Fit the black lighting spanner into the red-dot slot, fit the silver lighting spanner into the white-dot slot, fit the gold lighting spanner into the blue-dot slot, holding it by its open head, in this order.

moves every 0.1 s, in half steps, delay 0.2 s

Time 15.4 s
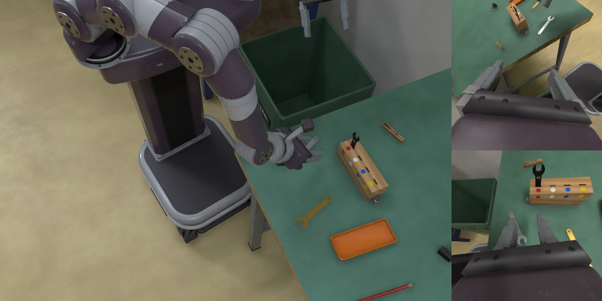C561 R549736380564567536553495415041e491632373 L566711456513563423411541518094e560606503

R493526504
R498520504
R499514503
R498508501
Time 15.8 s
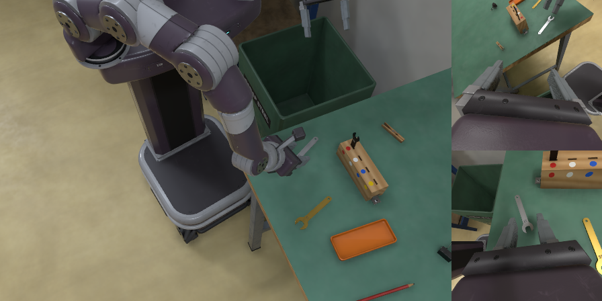C561 R543744381557570542559500420041e490638371 L566712456513563423411541518094e560606503

hold
hold
hold
R498498501
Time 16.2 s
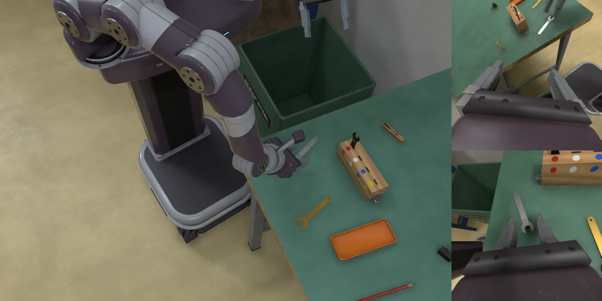C561 R544746381557571542559500419041e491640371 L566712456513563423411541518094e560606503

R498498501500498500500
hold
hold
hold
R498502501
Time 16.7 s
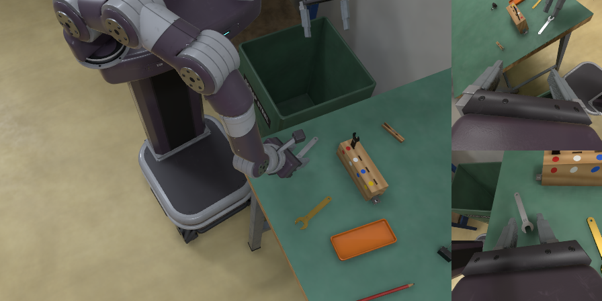C561 R544746381557571542560500420041e491640371 L566712456513563423411541518094e560606503

R498508504
R498510504500498500500
R498508504
R498508504
R499508503
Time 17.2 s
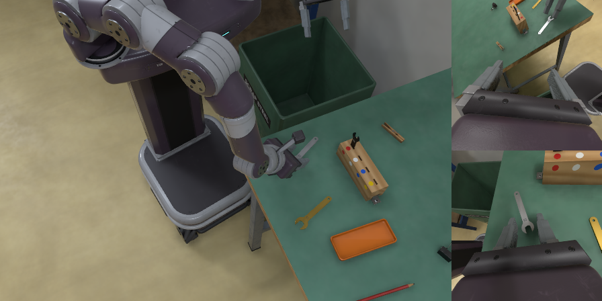C561 R544748382556571543561500421041e491642371 L566712456513563423411541518094e560606503

R498506501
R497504499
R497504499
R498498501
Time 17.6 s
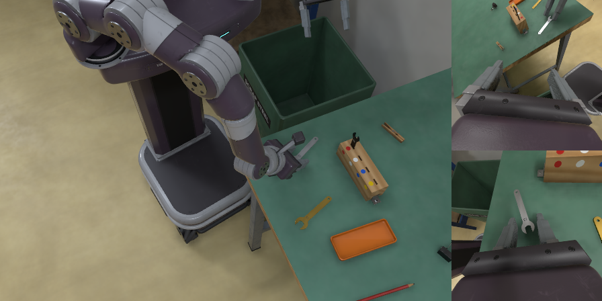C561 R544750382556571543561500421041e492644371 L566712456513563423411541518094e560606503

hold
hold
hold
hold
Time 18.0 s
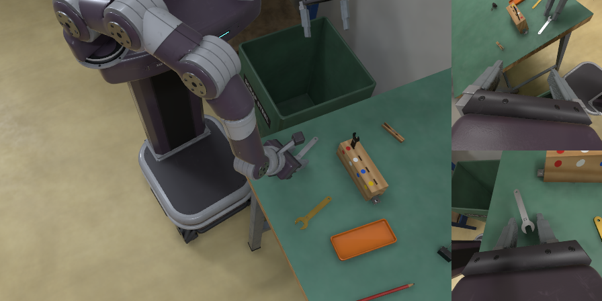C561 R544750382556571543561500421041e492644371 L566712456513563423411541518094e560606503

hold
R497498499500500500460
hold
hold
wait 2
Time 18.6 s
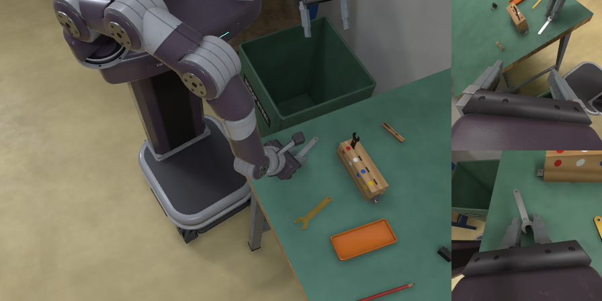C561 R544750382556571543561500421027e491644371 L566712456513563423411541518094e560606503

hold
R497478502497498499500
R497456502496494498500
R498434501485480490500
R502422499473466481500
R511428498464454474500
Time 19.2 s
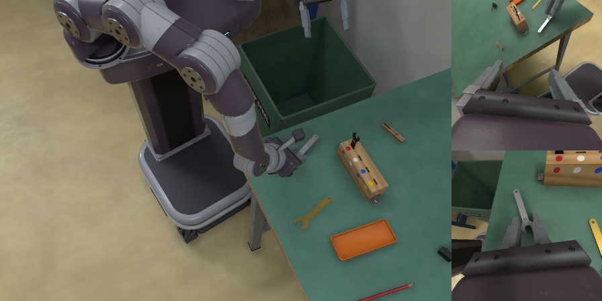C561 R543744382556571543564497423027e491635372 L566712456513563423411541518094e560606503

R520442495460448470500
R525456492459446469500
R529466490456446468500
R531470489456448468500
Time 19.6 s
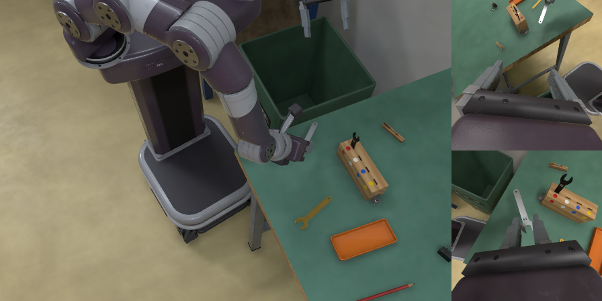C561 R546731382555572542580468449027e489627374 L566712456513563423411541518094e560606503

R531470489456448468500
R529468490456448468500
R529468490459448469500
R531468489459448469500
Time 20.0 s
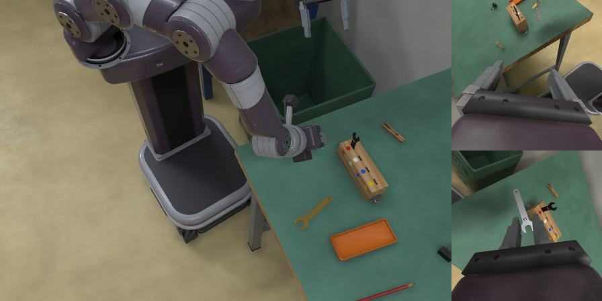C561 R553724379555573540580440500027e489624376 L566712456513563423411541518094e560606503

R531468489456448468500
R531468489456448468500
R529470490456448468500
R529470490456448468500
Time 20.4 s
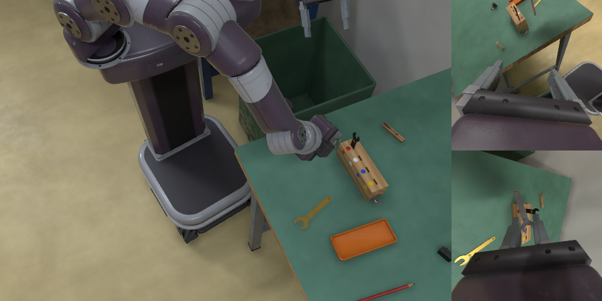C561 R560718376557573539553432550027e490623378 L566712456513563423411541518094e560606503

R530468492456448468500
R531472494457448470500
R532478495460450470500
R533490501464458474500
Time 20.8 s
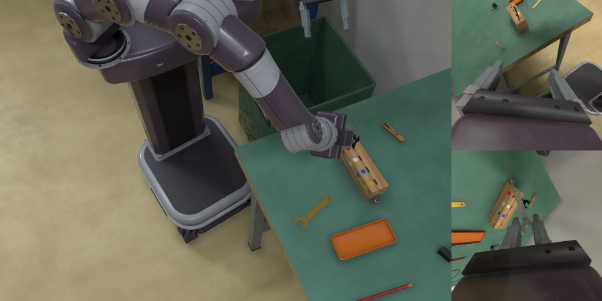C561 R568711374558572538510447584027e490623379 L566712456513563423411541518094e560606503

R533500509471466478500
R526506513478476483500
R518510511486484487500
R508514507492492493500
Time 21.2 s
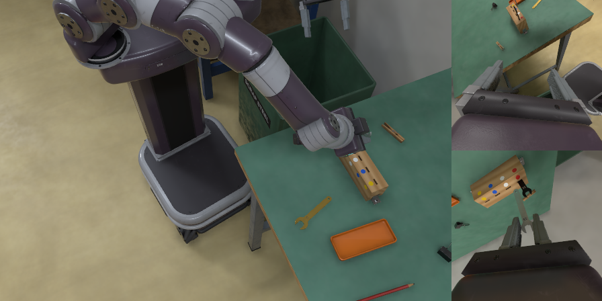C561 R576709374559571539471474592027e493627380 L566712456513563424411541518094e560606503

R501516502496496498500
R498512501
R498508501
hold
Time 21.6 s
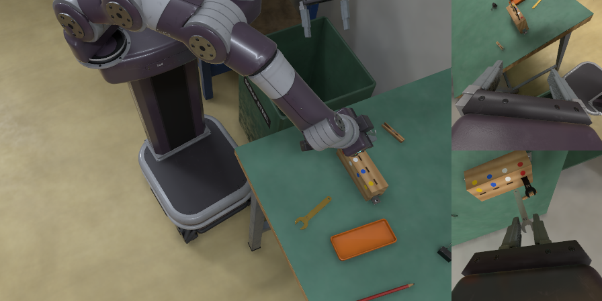C561 R579713376559571538462483591027e495631381 L566712456513563424411541518094e560606503

hold
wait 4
R496498498
R496502493
R497504490
